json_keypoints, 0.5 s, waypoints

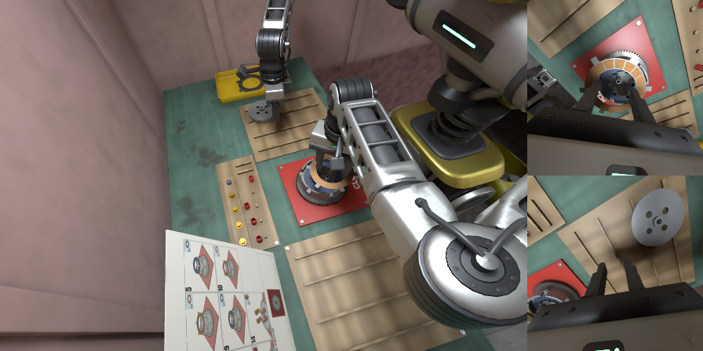R 368 -232 84, 0 0 -100, -23 -97 0, 31. L 303 25 109, 0 0 -100, 72 -69 0, 53. Base. Camera 505 312 599, -7 -54 -84, -96 26 -9
{"right": {"points": [368.4, -232.3, 204.4, 374.2, -207.2, 84.5, 362.2, -256.5, 84.3]}, "left": {"points": [303.3, 24.6, 229.1, 329.1, -0.7, 108.9, 276.3, 49.9, 109.2]}, "base": [0.0, 0.0, 0.000]}

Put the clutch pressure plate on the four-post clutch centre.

{"right": {"points": [390.3, -327.6, 180.5, 396.5, -303.2, 60.5, 383.4, -352.3, 60.6]}, "left": {"points": [311.0, 3.3, 212.8, 337.9, -23.9, 92.7, 283.0, 30.6, 92.9]}, "base": [-0.2, 0.0, 0.000]}
